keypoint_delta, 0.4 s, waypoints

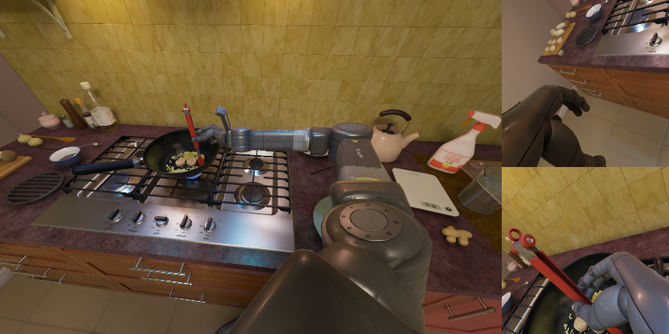R -211 380 587, -93 37 1, 3 5 100, 6, tips 16 35 123, 24 56 125, 6 57 124, -10 43 56, -22 42 51. L -485 345 -21, 0 100 0, 72 0 -70, 68, tips 15 -5 125, 24 -88 125, 7 -89 126, -10 -41 66, -22 -39 59. Base. Head -46 42. Camera 569, 0 67 74, 100 0 0

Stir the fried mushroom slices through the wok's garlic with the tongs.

R456499445500501505500501492t501514496i499492497m500494498r500500500l500500500 L500500499503500498497500504t500500500i500500500m500499500r500499500l500500499 B500500500
